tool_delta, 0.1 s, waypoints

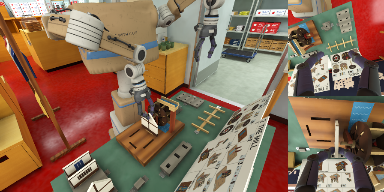R 4 457 517, 23 95 -19, 70 -2 71, 2, tips 0 -9 145, 0 10 146. L 286 235 690, 0 100 0, 87 0 49, 66, tips 0 42 146, 0 -41 146. Base. Camera 597, -2 55 84, 100 4 0

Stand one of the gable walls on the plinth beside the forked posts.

R501500505501499500498t500515493i500478489 L500500500500500502501t500500500i500500500
